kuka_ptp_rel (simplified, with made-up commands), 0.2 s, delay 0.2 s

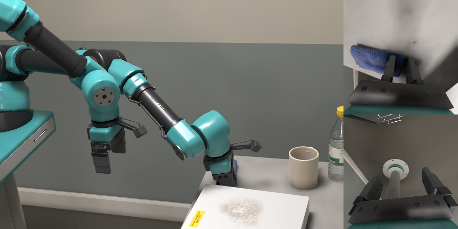R joints -10 33 115 -32 40 36, 573 -210 925, 0 0 -100, 0 -100 0, 94. L joints -21 85 42 -39 63 48, 834 -25 770, 16 23 -96, 15 -97 -20, 27. Camera 1155 -1371 1643, -30 85 -43, 95 29 -8

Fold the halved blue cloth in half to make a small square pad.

L: PTP_REL {A1 0.06, A2 -0.06, A3 0.14, A4 -0.02, A5 -0.07, A6 0.06}
L: GRIP(14.3)
